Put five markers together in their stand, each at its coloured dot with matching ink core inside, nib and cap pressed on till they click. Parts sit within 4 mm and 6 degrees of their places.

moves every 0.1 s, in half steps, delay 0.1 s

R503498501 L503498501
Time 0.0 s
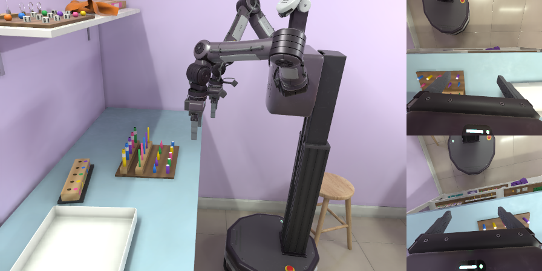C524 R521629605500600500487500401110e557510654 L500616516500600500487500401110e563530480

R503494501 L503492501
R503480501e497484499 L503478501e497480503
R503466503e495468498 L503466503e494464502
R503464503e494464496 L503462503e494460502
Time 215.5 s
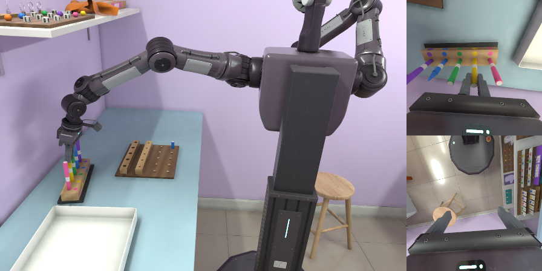C524 R606622604500600500401500515110e655503566 L383645507480598499504500400014e469545511

hold
hold
L504500499
L504498499500500500511
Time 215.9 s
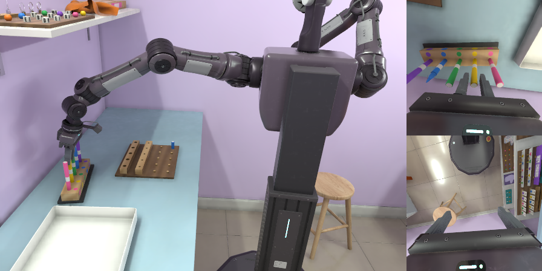C524 R606622604500600500401500515110e655503566 L382647507479598499504500400025e469546511

L504488499
L503478497
L503466497
L504456501
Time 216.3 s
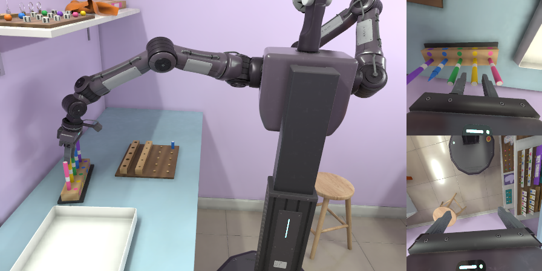C524 R606622604500600500401500515110e655503566 L383645507479598499504500400036e470545511

L510448511500502500500
L519444525500506500500
L533454548500510500500
L548470568500512500500e521452499
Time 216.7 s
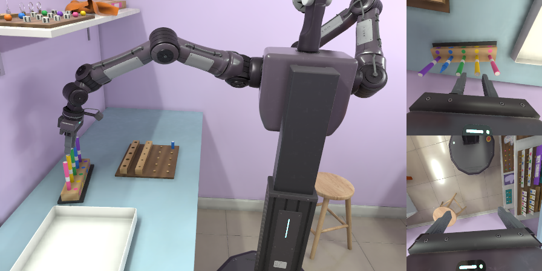C524 R606622604500600500401500515110e655503566 L384634510479598499502500400036e473536510

L556486578502512499500e519460500
L559496581502514499500
L561502581500514500500
L562506578500514500500
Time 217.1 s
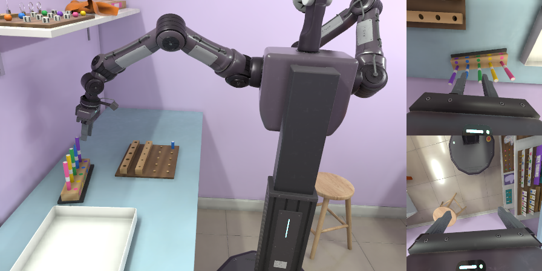C524 R606622604500600500401500515110e654503566 L396630527479598502492500400036e478527509

L564510577502514499500
L566514575501514497500
L567516574499514498500
L567516572500514500500
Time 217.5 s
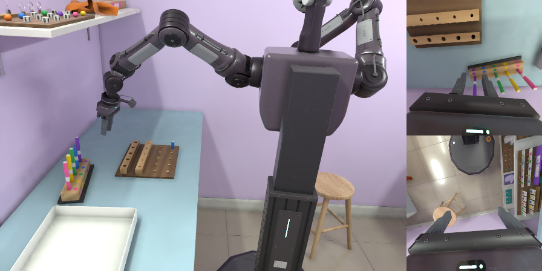C524 R606622604500600500401500515110e654503566 L410632545480598504482500402036e480524508

L568518570500514500500
L570518569500514500500e490502520
L572520569502514499500e489504523
L574522568502514499500
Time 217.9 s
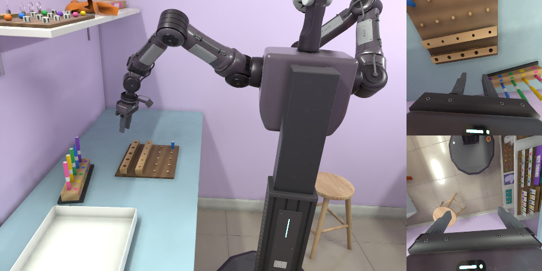C524 R606622604500600500401500515110e654503566 L425637562480598505471499404036e478524511

L575522565500514500500
L576522563500514500500
L576524561502514499500
L577526558502514499500
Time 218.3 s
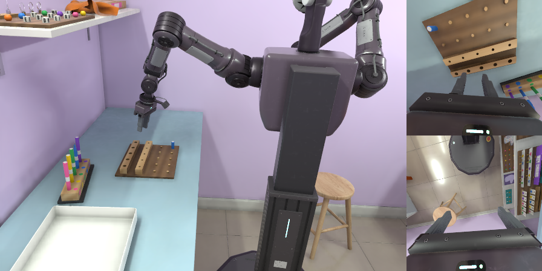C524 R606622604500600500401500515110e655503566 L441642577481598508461500408036e475527516

L576530556500514500500
L576534556500514500500
L577538552500512500500
L573544547500512500500
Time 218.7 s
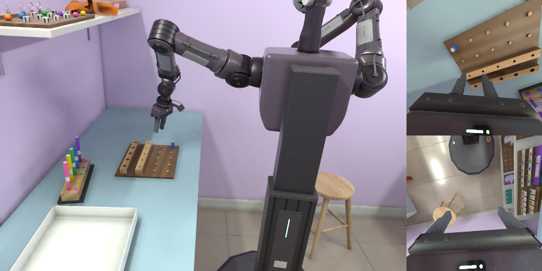C524 R606622604500600500401500515110e654503566 L458649591482598510451500413036e469534526

L559548537500510500500
L543548526500506500500
L523536511502504499500
L509522501
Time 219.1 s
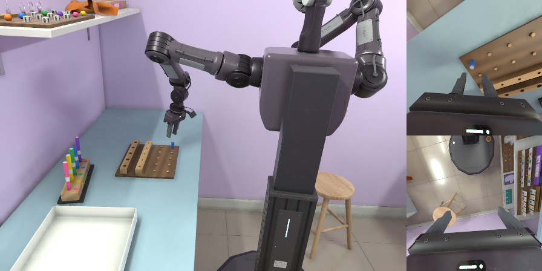C524 R606622604500600500401500515110e654503566 L471660600483598511445500417036e465545537

L503510497
L501504497
hold
hold
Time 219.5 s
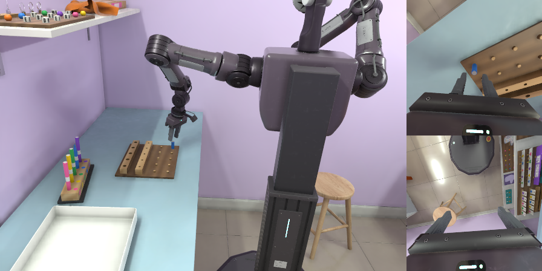C524 R606622603500600500401500515110e655503566 L472663601483598512444501417036e464547539

hold
hold
L501508497
L501522497500500500489
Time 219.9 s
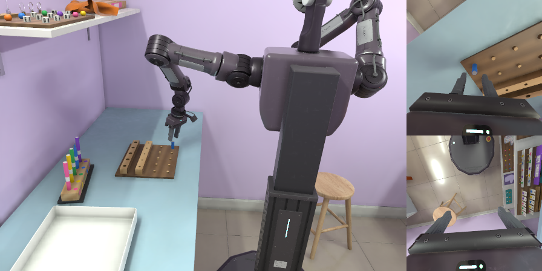C524 R606622604500600500401500515110e655503566 L472664601483598512444501417036e464547539

L501534497
L501542497
L501534497
L501520497
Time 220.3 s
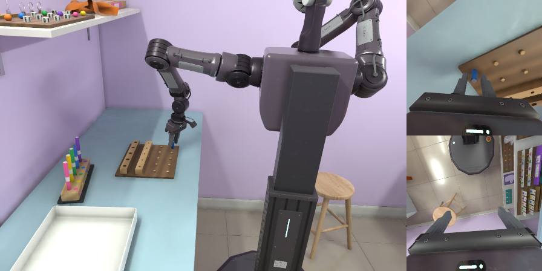C524 R606622604500600500401500515110e654503566 L472672601484598511444500417026e464551542

L501508497
hold
hold
L502496499501500502475
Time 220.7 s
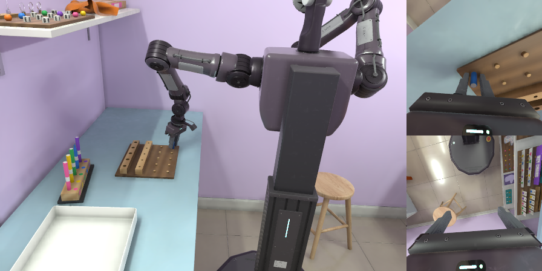C524 R606622604500600500401500515110e655503566 L472674601483598512444500417025e464552543

hold
L502498499500500500500
hold
L501498497
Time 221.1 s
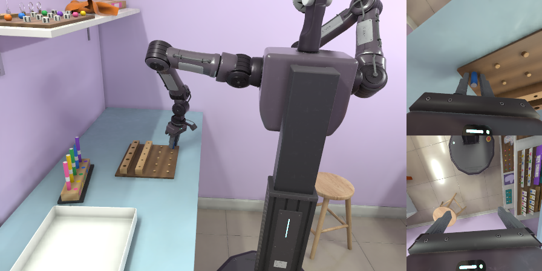C524 R606622604500600500401500515110e655503566 L472674601483598512444500417020e464552543

hold
L501494497
L501478497
L499458496
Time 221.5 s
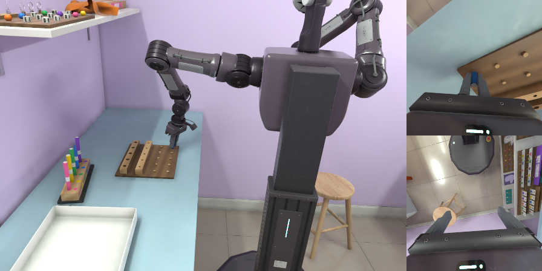C524 R606622604500600500401500515110e655503566 L472673601483598512444500417014e464552543

L490444491500498500500
L478436480500496500500
L459434467500492500500
L442438454500488500500
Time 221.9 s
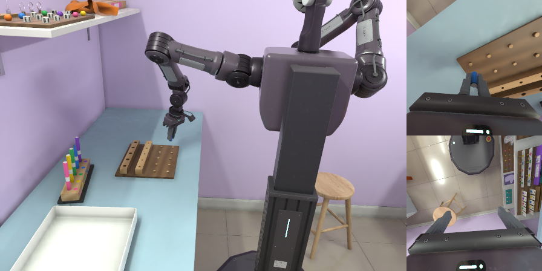C524 R606622604500600500401500515110e655503566 L468661598483598512446500416014e465544537

L433444447500486500500
L429450446500486500500e521460449
L426454445500486500500
L426458443500484500500
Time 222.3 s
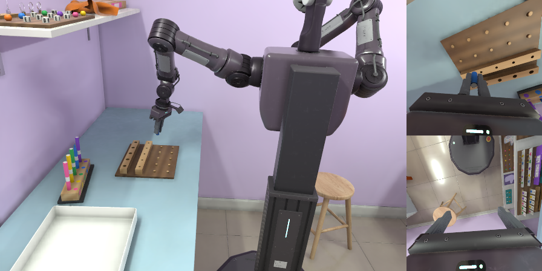C524 R606622604500600500401500515110e654502566 L452649586482598510455500411014e470532525

L424462444500484500500
L424464444500486500500
L423464442500486500500
L423464442500484500500
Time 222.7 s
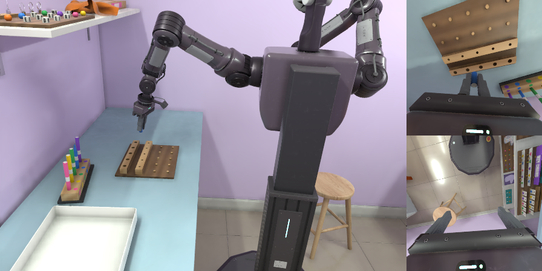C524 R606622604500600500401500515110e654502566 L435641574481598507466500406014e475526517

L423466442499484503500
L423470442499484503500
L423470442500484500500
L422470440500484500500
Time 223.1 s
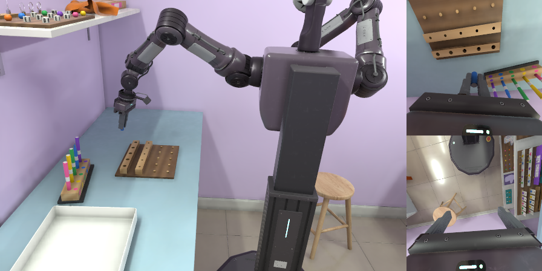C524 R606622604500600500401500515110e654502566 L418634561480598504478500402014e477524514

L422474440500484500500
L422478440500486500500
L421480440501484502500
L421484440501484502500
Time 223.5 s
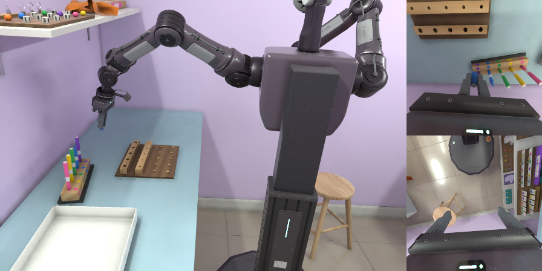C524 R606622604500600500401500515110e654502566 L400628548480598502490500401014e476525515

L422494440500484500500
L426506443498486501500
L441522457499488503500
L461532471501492502500
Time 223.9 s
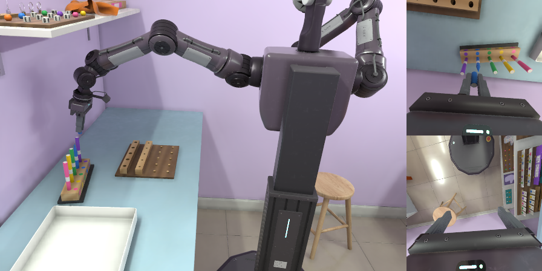C524 R606622604500600500401500515110e655502566 L382629535480598500501500400014e470533521

L482528483501496502500
L496518493
L502510495
hold
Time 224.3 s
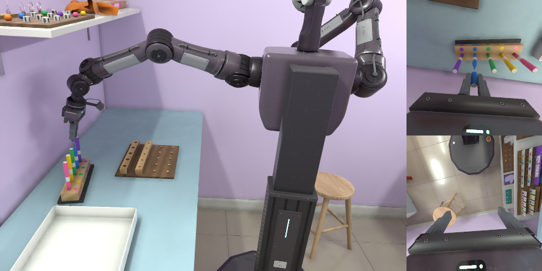C524 R606622604500600500401500515110e655502566 L378635532479598499504500400014e467540523

L504502499
hold
hold
hold
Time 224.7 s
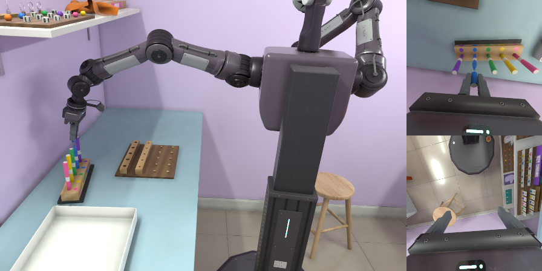C524 R606622604500600500401500515110e655502566 L379636533479598499504500400014e467541523

hold
L503510497
L503522497
L502528499
L502528499
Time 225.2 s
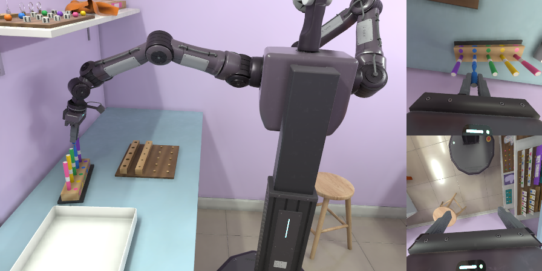C524 R606622604500600500401500515110e655502566 L379638532479598499504500400014e467542523

L504526499
L503520497
L503516497
L501516497
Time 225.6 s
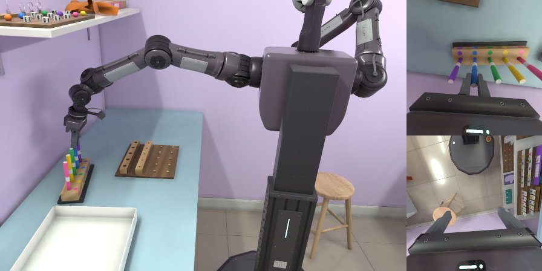C524 R606622604500600500401500515110e655502566 L379644533479598499504500400014e466546524

L502516499
L502516499499500498500
L504522499
L503528503
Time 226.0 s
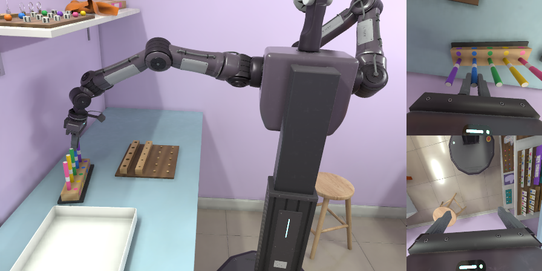C524 R607622604500600500401500515110e654502566 L378646532479598499504500400014e465548525

L503532503501500496500
L503534501
L503534503
L503532503
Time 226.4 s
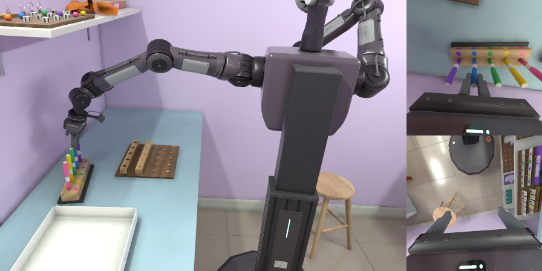C524 R607622604500600500401500515110e654503567 L378647532479598500505501400014e465550526

L503524503
L505512502
L505500502499502498500
L504490501
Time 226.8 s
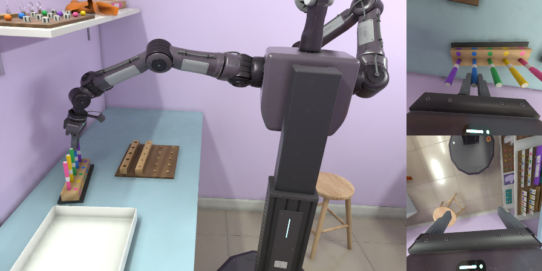C524 R606622604500600500401500515110e654503566 L378647532480598500505501400014e465549525

L504486499
L505486496499500503500
hold
hold
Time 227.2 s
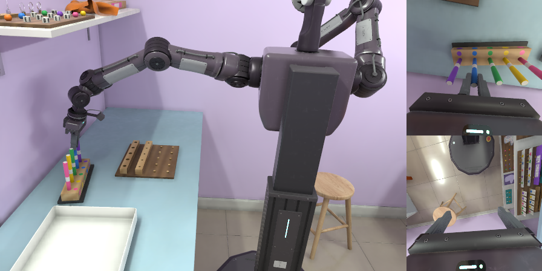C524 R606622604500600500401500515110e655503566 L378645532480598499504500400014e465547524

hold
L502500499
hold
hold
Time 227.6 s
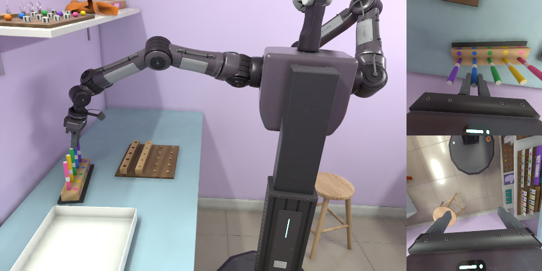C524 R606622604500600500401500515110e655502566 L379645532479598499504500400014e465547524

hold
hold
hold
L501500497502500499510
L502506499502500499505
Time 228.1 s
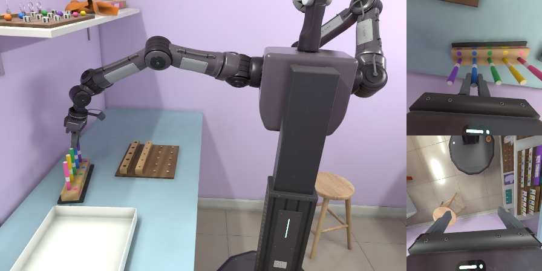C524 R606622604500600500401500515110e655502566 L379645532479598499504500400014e465546524

L504510499500500500511
L503506497
L503498497500500500512
L503486497
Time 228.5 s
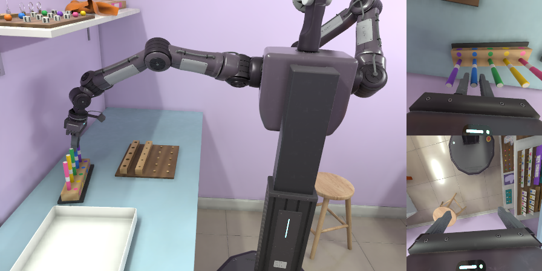C524 R606622604500600500401500515110e655502566 L379647533480598499504500400020e465548524

L503472497
L503450497
L504430499e510462503
L511418496e516448499
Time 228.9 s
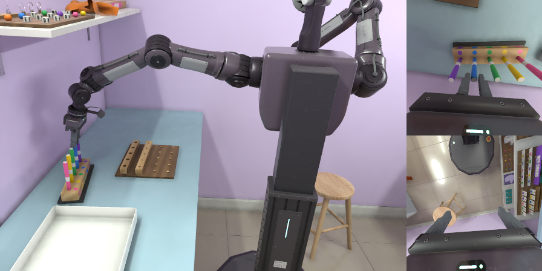C524 R606622604500600500401500515110e655502566 L379641533480598499504500400022e466544523

L520416497
L528430495
L532450493
L526470495
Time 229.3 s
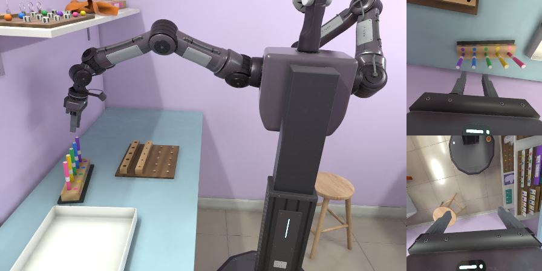C524 R606622604500600500401500515110e655503566 L382624532479598499504500400036e471532521

L518484496
L509492497
hold
hold
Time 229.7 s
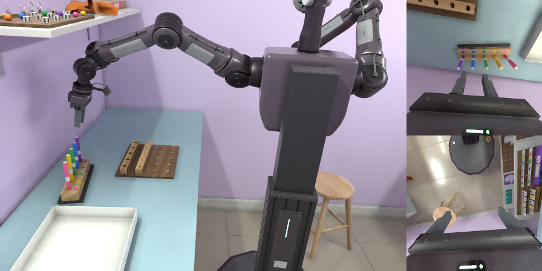C524 R606622604500600500401500515110e655503566 L386619532480598499504500400036e474527518

hold
hold
hold
hold
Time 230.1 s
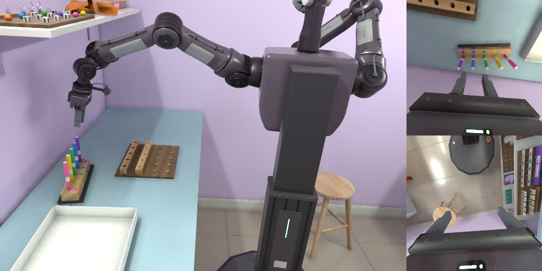C524 R606622604500600500401500515110e655503566 L386619532480598499504500400036e474527518

hold
hold
hold
hold
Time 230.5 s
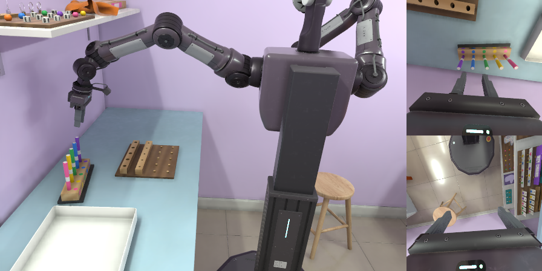C524 R606622604500600500401500515110e655503566 L386619532480598499504500400036e474527518

done
